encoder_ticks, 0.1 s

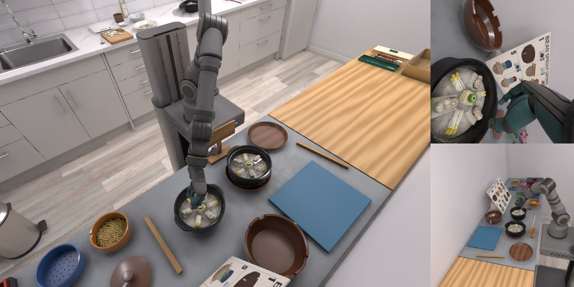R joints -22 21 -57 123 7 1 -26, 419 -280 120, -15 -48 -87, 95 -30 0, 20, tips 13 17 105, 13 63 106, 5 36 64. Torso joints 569. Base. Camera 748 -408 727, -56 40 -72, 62 79 -5
1800,2291,1397,3452,2133,2062,1748,20,13,17,105,13,63,106,5,36,64,569,0,0,2048

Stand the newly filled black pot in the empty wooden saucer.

1800,2291,1397,3452,2133,2062,1748,60,13,-7,104,15,85,105,3,68,102,569,0,0,2048
